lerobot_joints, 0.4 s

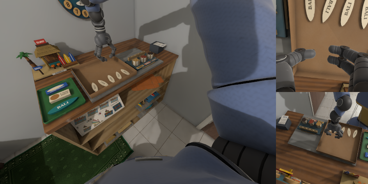R joints 124 9 -118 85 -71 34 41, 821 51 105, 1 0 -100, -54 84 -1, 31, tips 0 -28 159, 15 25 160, -15 26 160. Torso joints 461. Base. Camera 133 -20 455, 65 -15 -74, -23 -97 0
{"j1.pos": 123.5, "j2.pos": 9.0, "j3.pos": -117.6, "j4.pos": 85.4, "j5.pos": -71.0, "j6.pos": 33.8, "j7.pos": 41.2, "grip.pos": 20, "thumb_x.pos": 0.0, "thumb_y.pos": -27.7, "thumb_z.pos": 158.9, "index_x.pos": 15.2, "index_y.pos": 25.5, "index_z.pos": 160.2, "middle_x.pos": -15.2, "middle_y.pos": 25.6, "middle_z.pos": 160.2, "t1.pos": 461.2, "forward.pos": 0.0, "left.pos": 0.0, "turn_left.pos": 0.0}

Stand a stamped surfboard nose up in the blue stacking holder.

{"j1.pos": 122.8, "j2.pos": 3.1, "j3.pos": -117.7, "j4.pos": 82.2, "j5.pos": -68.9, "j6.pos": 35.1, "j7.pos": 53.8, "grip.pos": 20, "thumb_x.pos": 0.0, "thumb_y.pos": -27.6, "thumb_z.pos": 159.0, "index_x.pos": 15.2, "index_y.pos": 25.4, "index_z.pos": 160.2, "middle_x.pos": -15.2, "middle_y.pos": 25.5, "middle_z.pos": 160.4, "t1.pos": 462.0, "forward.pos": 0.0, "left.pos": 0.0, "turn_left.pos": 0.0}
